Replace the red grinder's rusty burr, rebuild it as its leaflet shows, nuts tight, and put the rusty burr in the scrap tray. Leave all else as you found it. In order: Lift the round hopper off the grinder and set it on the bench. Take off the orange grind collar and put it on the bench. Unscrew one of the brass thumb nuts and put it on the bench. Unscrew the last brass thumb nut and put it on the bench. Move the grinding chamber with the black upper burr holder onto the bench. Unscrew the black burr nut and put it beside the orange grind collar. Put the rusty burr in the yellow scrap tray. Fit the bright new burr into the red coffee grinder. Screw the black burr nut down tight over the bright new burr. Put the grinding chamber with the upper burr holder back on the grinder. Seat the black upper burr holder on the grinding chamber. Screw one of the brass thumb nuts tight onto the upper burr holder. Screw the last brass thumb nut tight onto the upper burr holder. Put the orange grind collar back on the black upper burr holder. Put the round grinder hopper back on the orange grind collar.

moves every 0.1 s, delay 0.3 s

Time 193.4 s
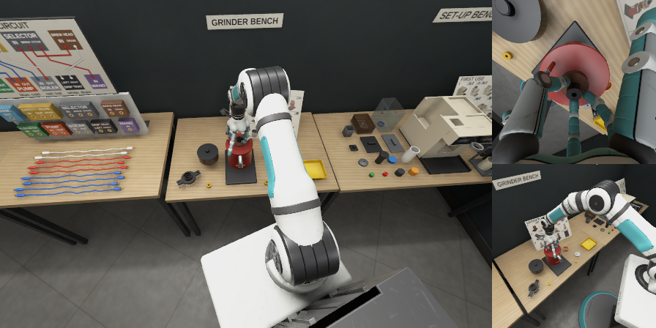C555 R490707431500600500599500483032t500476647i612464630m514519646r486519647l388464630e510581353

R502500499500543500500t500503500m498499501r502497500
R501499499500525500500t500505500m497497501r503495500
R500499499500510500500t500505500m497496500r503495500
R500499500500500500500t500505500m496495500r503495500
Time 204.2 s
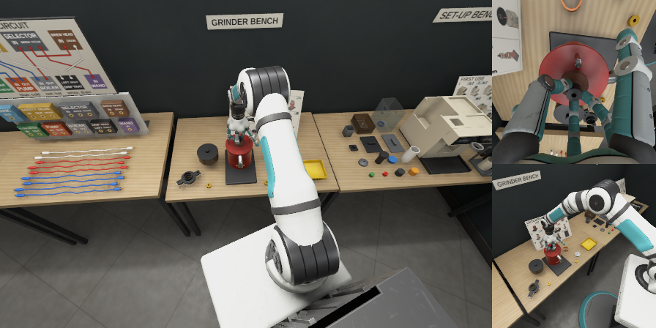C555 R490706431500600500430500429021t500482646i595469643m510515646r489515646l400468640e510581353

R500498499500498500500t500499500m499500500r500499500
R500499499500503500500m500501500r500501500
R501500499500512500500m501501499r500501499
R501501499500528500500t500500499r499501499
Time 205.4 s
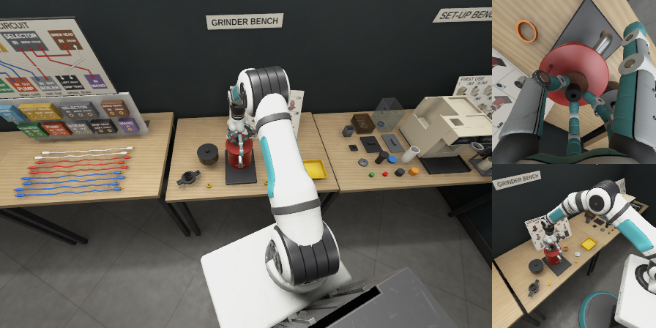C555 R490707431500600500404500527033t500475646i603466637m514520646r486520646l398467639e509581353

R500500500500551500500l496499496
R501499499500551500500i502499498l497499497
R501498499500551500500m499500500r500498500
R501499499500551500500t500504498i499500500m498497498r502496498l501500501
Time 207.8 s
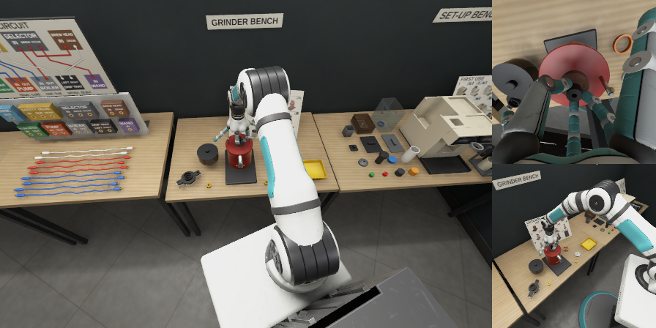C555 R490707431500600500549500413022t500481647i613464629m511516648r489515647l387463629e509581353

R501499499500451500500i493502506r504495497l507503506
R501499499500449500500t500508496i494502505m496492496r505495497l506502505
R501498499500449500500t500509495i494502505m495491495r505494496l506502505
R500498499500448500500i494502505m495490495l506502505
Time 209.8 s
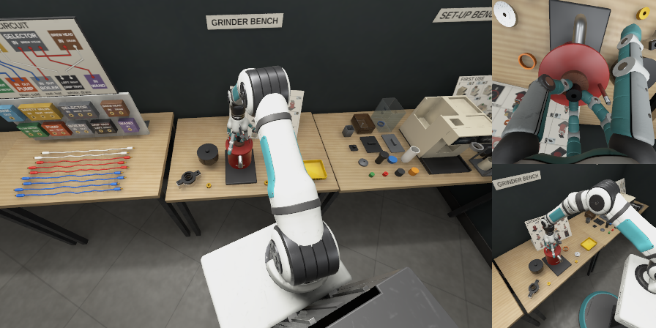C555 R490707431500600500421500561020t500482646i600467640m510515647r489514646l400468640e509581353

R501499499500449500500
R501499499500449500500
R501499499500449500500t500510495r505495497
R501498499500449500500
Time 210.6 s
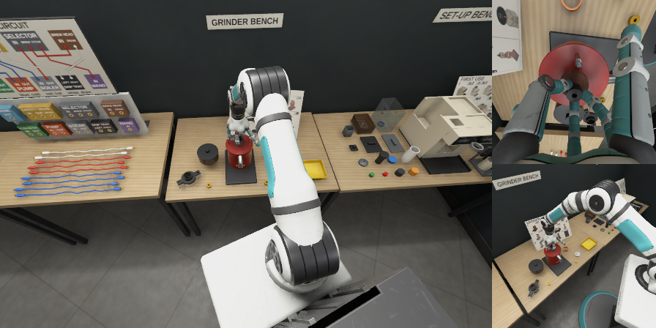C555 R490706431500600500437500422020t500482646i600467640m511514647r490515646l400468640e510581353

Rt500508496m494492495r503496498
Rt500506497m495493496r502498499
hold
hold
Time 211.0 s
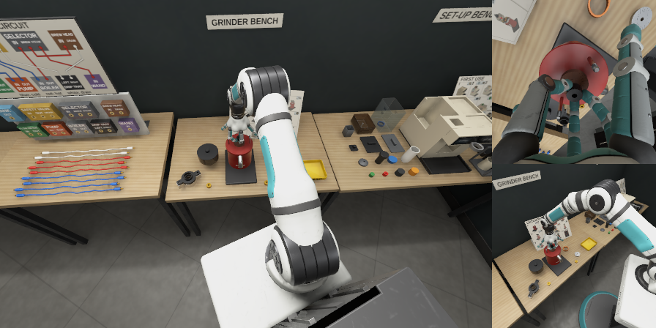C555 R490706431500600500468500405020t500482646i600467640m511514647r490515646l400468640e509581353

Rr503497498
R501500500
hold
hold
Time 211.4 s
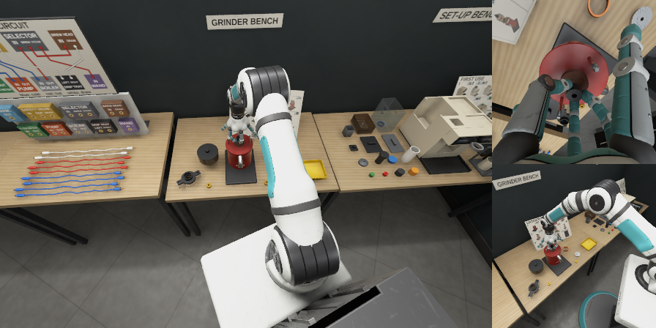C555 R490706431500600500467500405020t500482646i600467640m511514647r490515646l400468640e509581353

R501497499
R501485499
R503472499500502500500
R515464502500514500500
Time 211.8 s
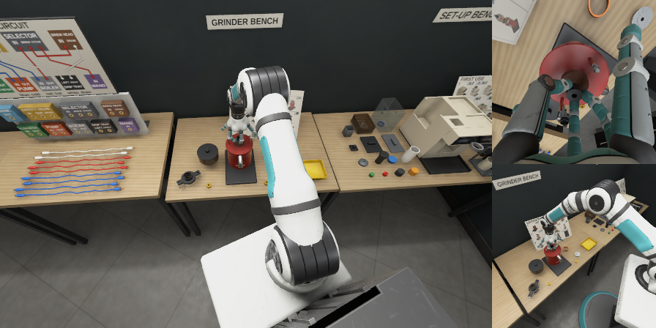C555 R490706432500600500467500405020t500482646i600467640m511514647r490515646l400468640e509581353

R529464504500527500500
R544476508500531500500
R554491510500530500500t500508496m494492495r504496498
R559503511500531500500t500509495m493491494r504495497
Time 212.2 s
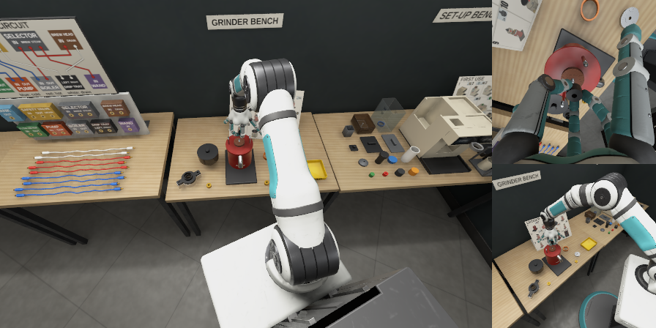C555 R495694432500600500454500411020t500482646i600467640m511514647r490515646l400468640e512575350

R558508511500534500500t500510495
R556514510500536500500
R555519510500538500500
R551527509500539499500
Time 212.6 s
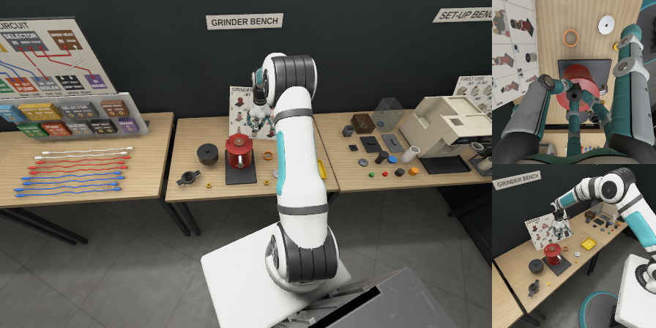C555 R517691437500600500418500443020t500482646i600467640m511514647r490515646l400468640e522573350

R547534508500541499500
R540541507501541500500
R534546506501541500500
R526551504500540499500
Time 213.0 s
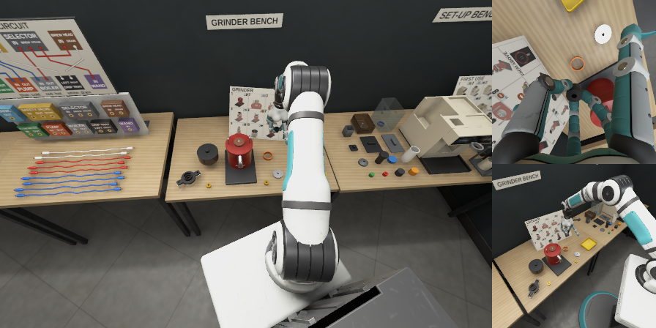C555 R538699441500600499401500490020t500482646i600467640m511515647r490514646l400468640e533581355

R519554503500538499500
R513556501501535499500
R508556500501532499500
R504549500501524500500
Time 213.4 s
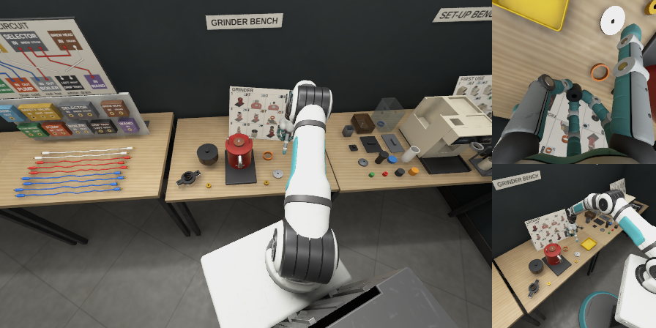C555 R554723444500600499417500556020t500482646i600467640m511515647r490514646l400468640e540598361

R501539499501515500500
R500526499501508500500
R499515499t500507497m495493496r504497498
R499506499t500502499m498498499r501499499
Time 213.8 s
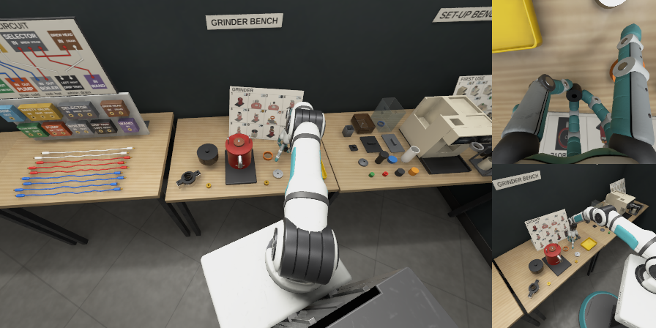C555 R557746444499600499447500585020t500482646i600467640m511515647r490514646l400468640e543620364

R499502499t500500499m500501500r500501500
Rt500499500
Rm500501500r499501500
Rt500499500m501501500r499501500
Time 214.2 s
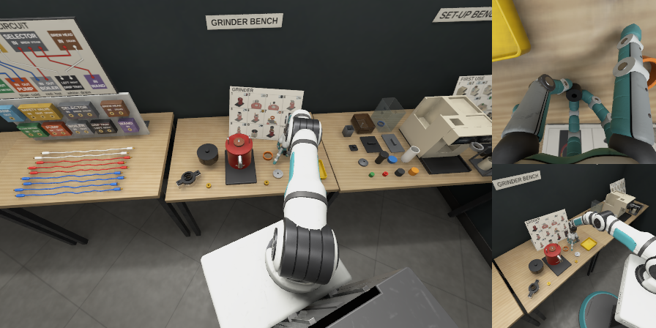C555 R557752444499600500451500587021t500481646i600467640m511515647r490515646l400468640e543628364

Rt500497500m502502500r498503500
Rt500493500i504499497m505506500r496505500l496499497
Ri509497493m504505500r496505500l494498495
Rl494498495
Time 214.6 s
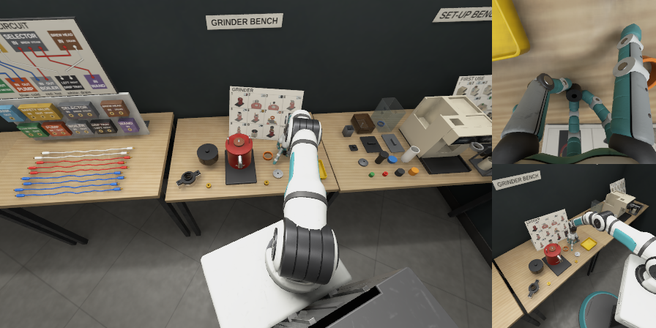C555 R557752444499600500451500587024t500480646i600467640m512516647r489516646l400468640e543628364

Ri505499496l492497493
Ri504499496l492497493
R499498498i505499495
Ri506498495l496499497
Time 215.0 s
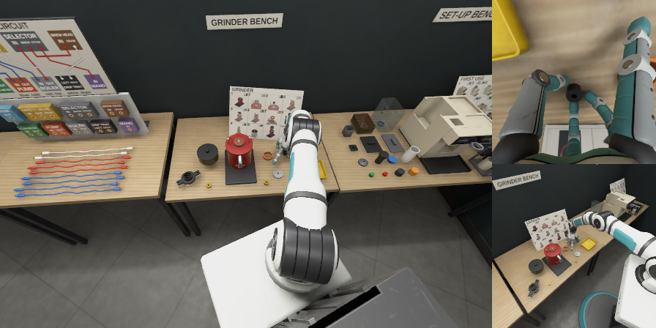C555 R557752444499600500451500587037t500473646i607465635m516521647r485521646l395466636e543628364

hold
Rl499500499
hold
R500492499
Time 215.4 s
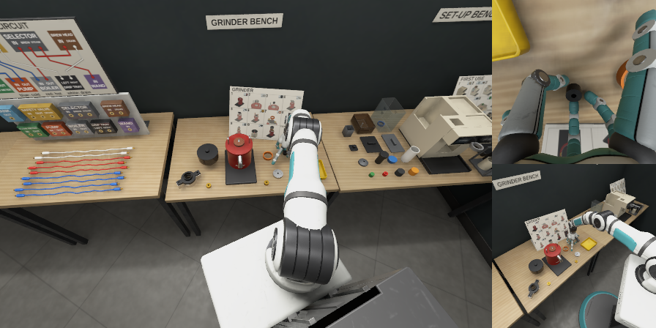C555 R557752444500600500451500587038t500473646i612464630m516522647r484521646l388463630e543628364

R500480499
R499465499500501500500t500496500m502503499r498503500
R497453498500504500500t500493500m504506499r496506500
R494446498500506500500t500490500m506508500r494508500
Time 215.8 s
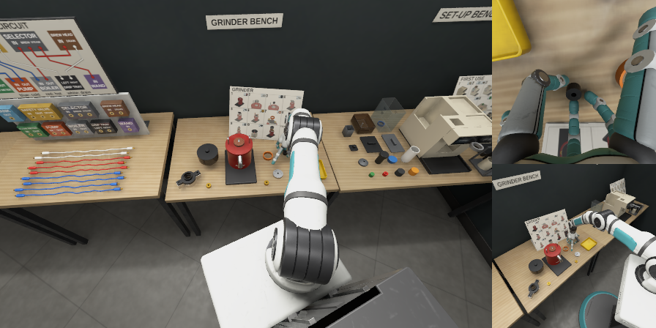C555 R557750444499600500451500587038t500473646i613463629m516522647r484521646l387464629e543627364

R489444497500507500500t500490500m507509500r493509500
R483445496499507500500t500491500m506508500r494508500
R478447494499508500500m504505500
R471452493499508500500
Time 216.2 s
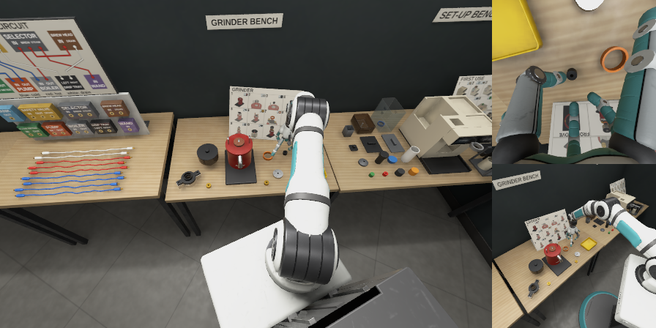C555 R555730444500600501456499590054t500465647i613463629m520528646r480528646l387464629e542609363

R465456492500508500500
R459462491500508500500
R454468490499508500500
R450475489499508500500
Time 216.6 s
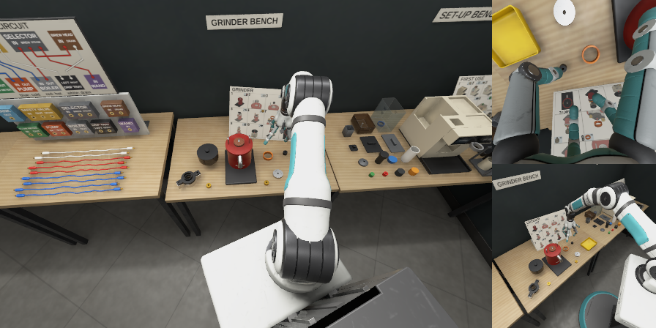C555 R544708442500600500467500595069t500458647i613463629m525534646r475534646l387464629e537589359

R448481489500507500500
R447486488500506501500
R446491488500506501500
R447496488499506500500
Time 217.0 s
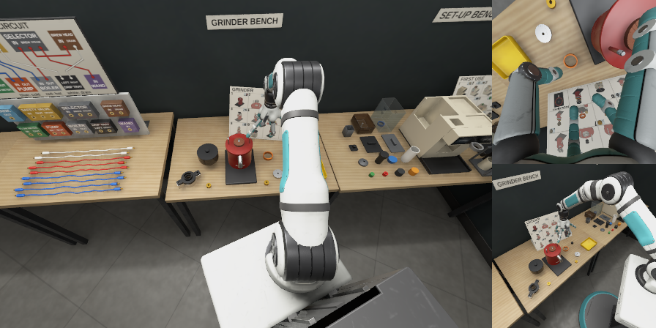C555 R524696438501600500479500598069t500457647i613463629m525534646r475534646l387464629e527577353

R448499489499505500500
R458504491500505501500
R473509494501504501500
R488510496500503501500
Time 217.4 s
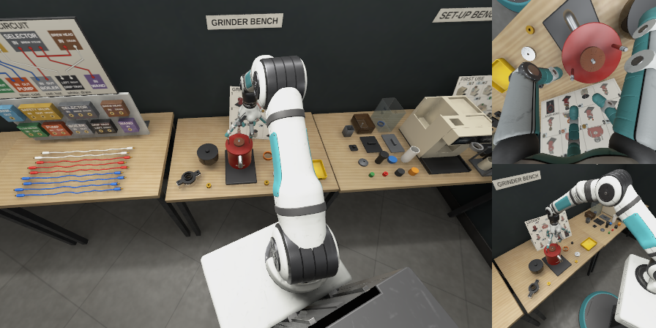C555 R501693433501600500488500599069t500457647i613463629m525534646r475534646l387464629e516573350

R497505498
hold
hold
hold
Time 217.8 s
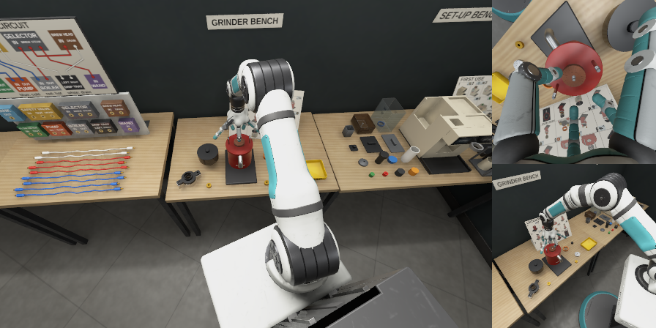C555 R490696431500600500494500600069t500457647i613463629m525534646r475534646l387464629e510575350

hold
hold
hold
hold
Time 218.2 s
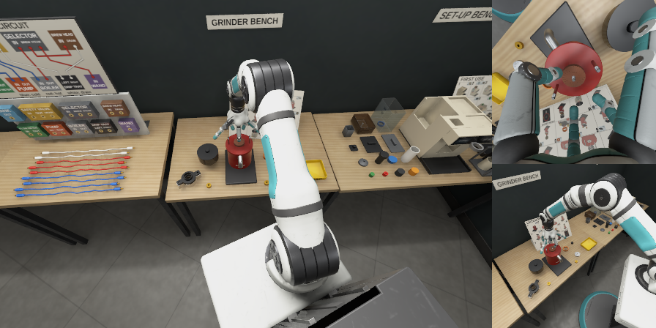C555 R490696431500600500494500600069t500457647i613463629m525534646r475534646l387464629e510575350

R501500500
hold
hold
hold
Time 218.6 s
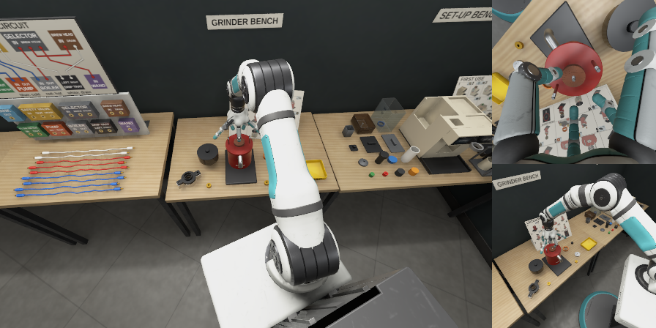C555 R490696431500600500494500600069t500457647i613463629m525534646r475534646l387464629e510575350

R502509499
R502520499
R501527499
R501528498
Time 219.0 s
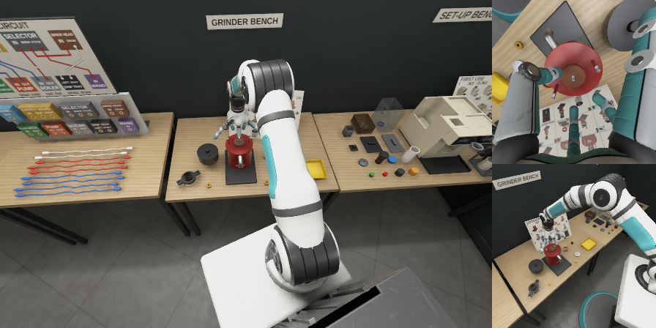C555 R490697432500600500494500600069t500457647i613463629m525534646r475534646l387464629e510575350

R501524498
R501518499t500502500m499499500r501499500
R501510500t500505500m497497500r503496500
Rt500508500m495494500r505494500
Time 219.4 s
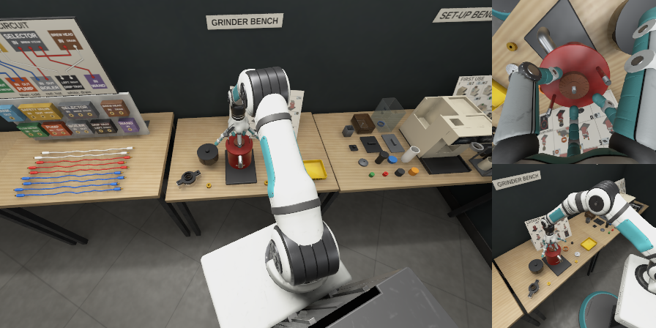C555 R490709431500600500494500600069t500457647i613463629m525534646r475534646l387464629e510581353

Rt500510500m494492500r506492500
hold
R500499499t500502498i499500501m499499499r501499499l501500501
Rt500506497i496501503m498497498r502497498l505501504
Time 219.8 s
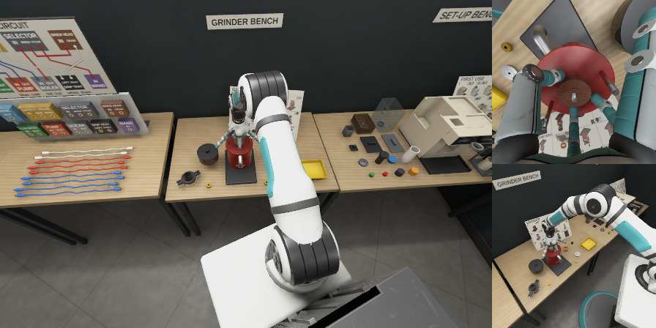C555 R491713432500600500494500600058t500464647i613463629m522530646r478530646l387464629e509585355

Rt500510496i494502505m496494497r504494497l506502505
R501499499i494502505l506502505
Rt500510496i494502505m495493497r505493497l506502505
Ri494502505m495492497l506502505
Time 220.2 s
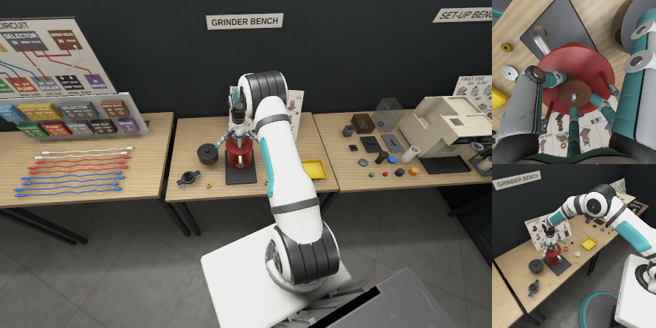C555 R490713431500600500494500600052t500467646i610464631m520528646r480527646l390464631e509585355

R501496499i494502504l506502504
R501484499t500509497i494502504l506502504
R501469500500501500500i494502504l506502504
R503452499500504500500i493502504l507502504
